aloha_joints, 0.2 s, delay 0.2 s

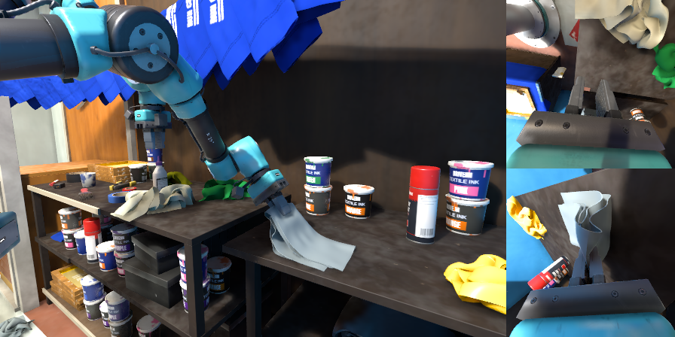R joints -27 77 71 -68 64 41, 761 59 788, 33 -53 -78, -42 66 -63, 4. L joints 3 17 127 -32 40 -35, 469 346 962, -1 0 -100, 85 53 -1, 22. Camera 437 -517 999, 38 91 -14, 92 -39 -2
[0.045, 0.295, 2.224, -0.555, 0.700, -0.609, 0.23, -0.477, 1.346, 1.244, -1.188, 1.114, 0.724, 0.04]

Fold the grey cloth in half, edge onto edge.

[0.046, 0.295, 2.224, -0.555, 0.700, -0.610, 0.23, -0.539, 1.471, 1.216, -1.293, 1.219, 0.883, 0.00]
